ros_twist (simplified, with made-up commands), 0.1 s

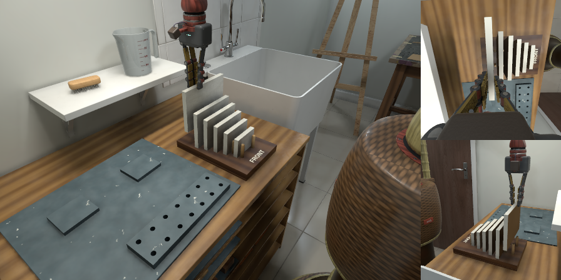R 672 115 988, 3 -1 -100, -99 -17 -3, 15. Base. Camera 42 613 1310, 62 -55 -56, -67 -75 -1

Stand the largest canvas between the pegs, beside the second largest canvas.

twist: {linear: {x: -0.002, y: 0.000, z: -0.026}, angular: {x: 0.00, y: 0.00, z: 0.00}}
gripper: {position: 0.008}
cmd_vel: {linear: {x: 0.000, y: 0.000}, angular: {z: 0.00}}
